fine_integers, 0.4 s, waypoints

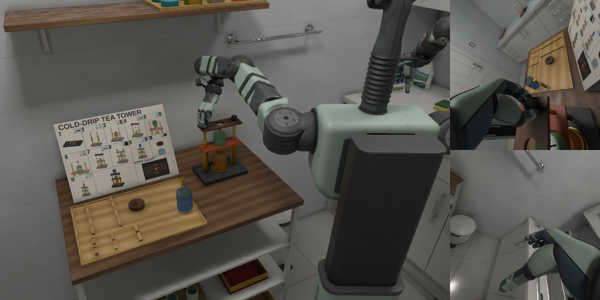R 418 -237 428, 0 0 -100, 100 0 0, 81, tips 13 -10 103, 18 89 104, 3 90 105, -11 90 102. L 466 449 248, 0 0 -100, 93 -36 0, 17, tips 14 -25 104, 20 -55 105, 5 -54 105, -9 -36 47. Base. Camera -768 360 879, 85 1 -52, 1 -100 0
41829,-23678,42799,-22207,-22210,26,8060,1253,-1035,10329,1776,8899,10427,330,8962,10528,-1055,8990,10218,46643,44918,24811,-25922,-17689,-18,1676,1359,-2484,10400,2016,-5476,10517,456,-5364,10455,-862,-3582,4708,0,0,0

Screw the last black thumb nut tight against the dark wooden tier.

41835,-23748,42773,-22208,-22210,6,8060,1251,-1032,10330,1776,8896,10428,329,8961,10529,-1056,8988,10219,46608,44931,24901,-25415,-18512,-40,1920,1459,-2432,10418,2019,-5595,10531,535,-5448,10485,-860,-3585,4701,3,-12,-1
